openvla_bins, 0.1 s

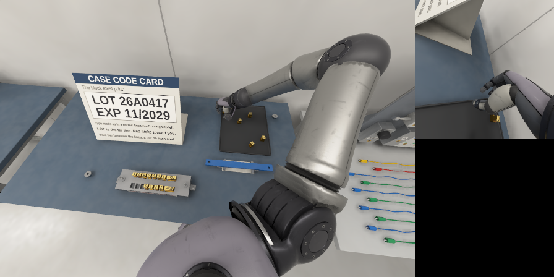R 67 -116 720, -1 51 86, -66 -65 38, 11, tips 12 23 105, 13 56 106, 5 37 63, -9 34 55. Base. Head -25 59. Camera 641, 0 -51 -86

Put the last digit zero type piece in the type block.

138 117 137 128 123 120 34 128 128 128 128 128 128 128 128 128 128 128 128 128 128 128 128 128
